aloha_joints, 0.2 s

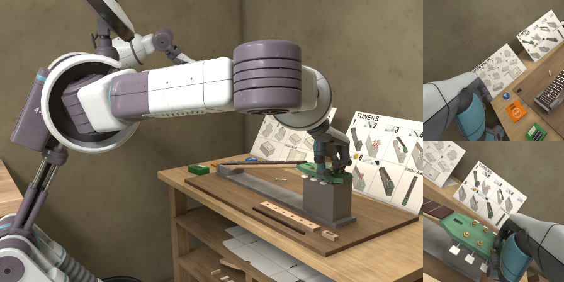R joints 138 61 -120 118 56 -50 61, 727 -251 168, 6 -1 -100, 98 18 6, 6, tips 23 39 133, 26 77 135, 8 54 93. L joints 115 97 -67 121 85 -72 26, 561 516 353, 1 0 -100, -100 0 -1, 42, tips 22 -16 147, 21 -101 148, 9 -55 93. Torso joints 426. Base. Camera -19 -1274 566, 33 92 -23, 94 -35 -4
[2.004, 1.695, -1.174, 2.116, 1.480, -1.264, 0.455, 0.35, 0.022, -0.016, 0.147, 0.021, -0.101, 0.148, 0.009, -0.055, 0.093, 2.408, 1.061, -2.093, 2.057, 0.976, -0.873, 1.071, 0.05, 0.023, 0.039, 0.133, 0.026, 0.077, 0.135, 0.008, 0.054, 0.093, 0.426, 0.000, 0.000, 0.000]

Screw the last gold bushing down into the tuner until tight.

[2.005, 1.694, -1.173, 2.115, 1.480, -1.266, 0.454, 0.35, 0.021, -0.016, 0.147, 0.021, -0.101, 0.148, 0.009, -0.055, 0.092, 2.428, 1.074, -2.115, 2.043, 1.028, -0.798, 0.974, 0.04, 0.024, 0.041, 0.133, 0.026, 0.075, 0.135, 0.008, 0.054, 0.092, 0.426, 0.000, 0.000, 0.000]
